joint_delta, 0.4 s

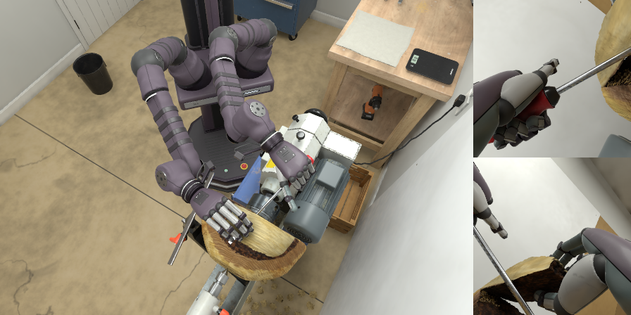R joints 0 45 4 69 -61 -39 37, 896 -101 1289, 72 54 -44, 39 22 89, 25, tips 18 18 140, 22 60 141, 5 56 140, -12 54 136, -28 56 121. L joints -56 71 -74 60 -15 31 49, 830 82 1266, 43 43 -79, -83 -16 -54, 0, tips 69 -111 87, 21 -22 65, 5 -25 55, -11 -25 52, -26 -24 64. Torso joints 573. Camera 1102 -148 2053, -47 9 -88, 24 97 -3

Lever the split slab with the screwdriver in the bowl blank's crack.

R501497500494492499509485t501541485i497478490m500492496r500500500 L627504627225422692342500t503502502i500495499m500497501r499499496l500496495 T502
